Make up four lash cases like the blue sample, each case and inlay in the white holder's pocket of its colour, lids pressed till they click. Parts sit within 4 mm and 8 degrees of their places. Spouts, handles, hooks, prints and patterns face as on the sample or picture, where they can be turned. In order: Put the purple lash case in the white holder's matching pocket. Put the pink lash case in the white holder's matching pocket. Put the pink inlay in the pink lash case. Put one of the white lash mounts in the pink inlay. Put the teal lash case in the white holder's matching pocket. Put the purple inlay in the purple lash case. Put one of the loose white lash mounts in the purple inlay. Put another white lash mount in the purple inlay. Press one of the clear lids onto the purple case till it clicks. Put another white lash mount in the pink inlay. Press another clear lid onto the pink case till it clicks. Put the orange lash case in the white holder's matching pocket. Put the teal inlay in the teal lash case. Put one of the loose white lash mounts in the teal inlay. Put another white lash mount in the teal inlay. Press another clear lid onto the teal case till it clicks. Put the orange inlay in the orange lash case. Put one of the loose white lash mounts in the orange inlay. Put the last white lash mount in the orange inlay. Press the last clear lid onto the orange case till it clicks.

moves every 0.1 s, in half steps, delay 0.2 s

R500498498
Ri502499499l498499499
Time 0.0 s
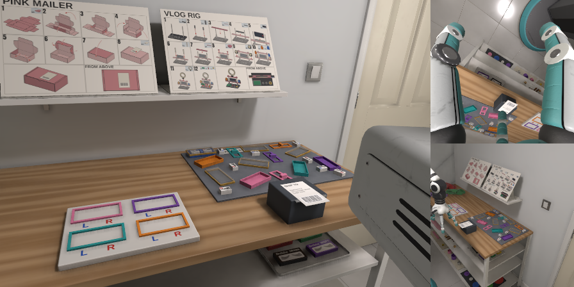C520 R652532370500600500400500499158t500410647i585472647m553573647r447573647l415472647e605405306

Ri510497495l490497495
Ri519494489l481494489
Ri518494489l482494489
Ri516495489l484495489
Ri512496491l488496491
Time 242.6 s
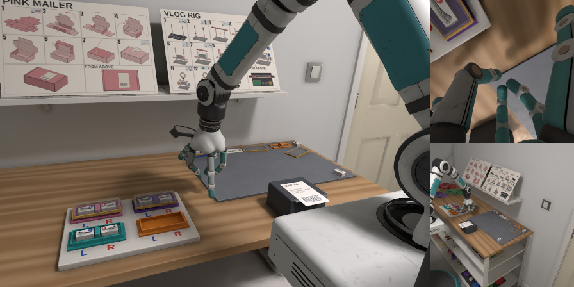C520 R500593443494599514590499544015t500484645i602467638m509512645r491513645l393466635e552463376

R595498582503556512500
R595498582503554512500
R597498581503554512500
R597498581503556512500
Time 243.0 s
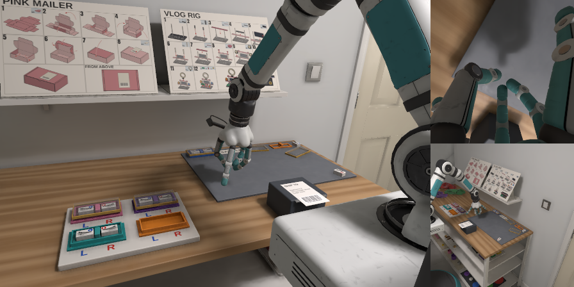C520 R521593461492598518600507504015t500484645i601467638m509512645r491513645l393466635e561463382

R595498582501556514500
R595500582501556514500
R597498581501554514500
R597498581501554516500
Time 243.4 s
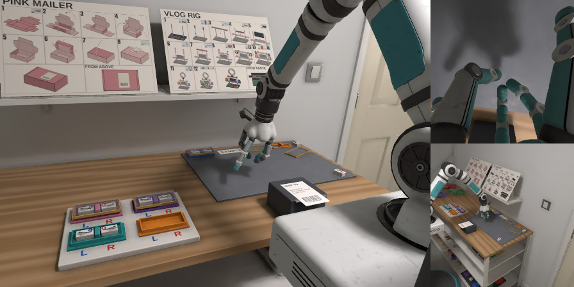C520 R541593479491597522591517463015t500484645i601467638m509512645r491513645l393466635e569465390

R595498582501554516500
R595498582501554516500
R593498582501552516500
R590498587501544514500
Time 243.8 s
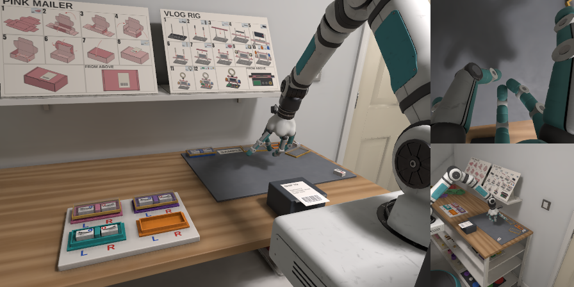C520 R562593497489596526567527430015t500484645i601467638m509512645r491513645l393466635e577471398

R585498592500536510500
R578500596500526508500
R572500597501516506500
R561502591
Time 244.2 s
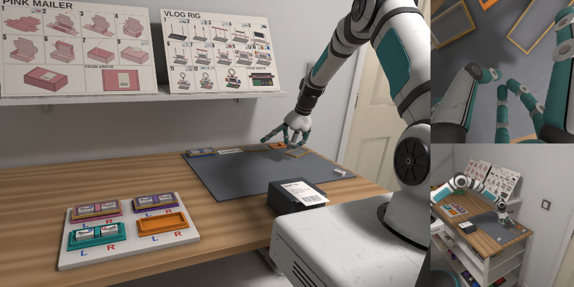C520 R581593516488595529539531413015t500484645i601467638m509512645r491513645l393466635e586481408

R551504585502502500500
R539514567
R526526544
R513526522
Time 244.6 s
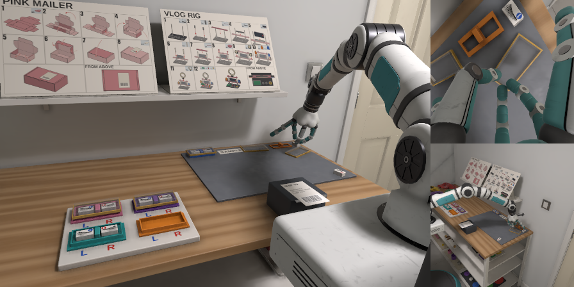C520 R593595536488595529534532412015t500484645i601467638m509512645r491513645l393466635e592500419

hold
R500498500
hold
hold
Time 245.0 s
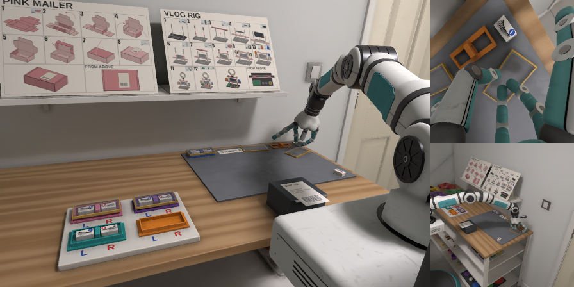C520 R596599540488595530534532412015t500484645i601467638m509512645r491513645l393466635e594511424

hold
hold
R497496497
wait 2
R500498498
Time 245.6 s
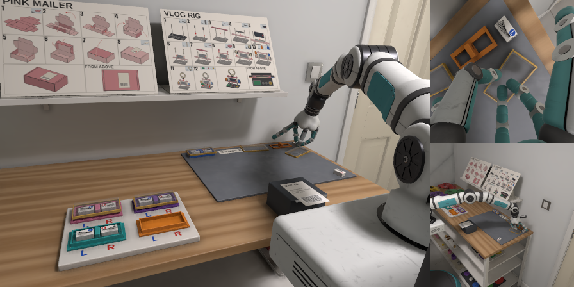C520 R596599540488595530534532412015t500484645i601467638m509512645r491513645l393466635e594511424

hold
R499500496
R496508493
R496516491
R496516493
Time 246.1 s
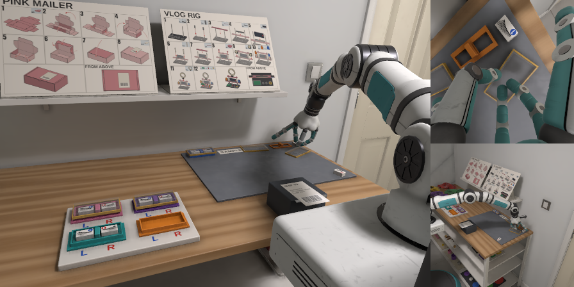C520 R595599540488595530534532412015t500484645i601467638m509512645r491513645l393466635e594511423

R499512496
R499508496
R501506496
R506502482498500498500
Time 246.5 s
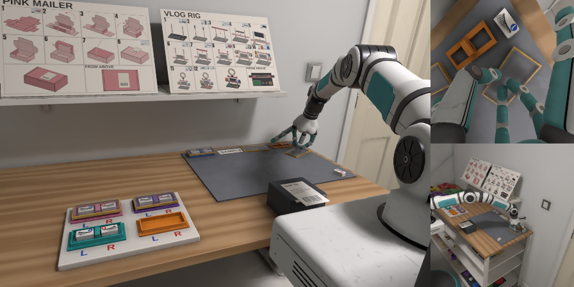C520 R595603539488595530534532412015t500484645i601467638m509512645r491513645l393466635e593511424

R514500468496500499500
R519500455495500497500
R521500446493500497500
R522500442491500498500
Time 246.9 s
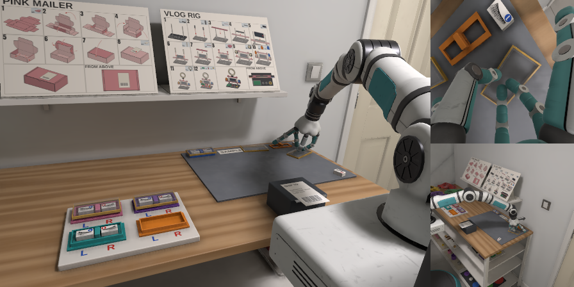C520 R597604535489595528535530411013t500484645i601467638m508510645r491511644l393466635e594508423

R523500444491500498500
R522500448493500497500
R517498457493500497500
R509484476
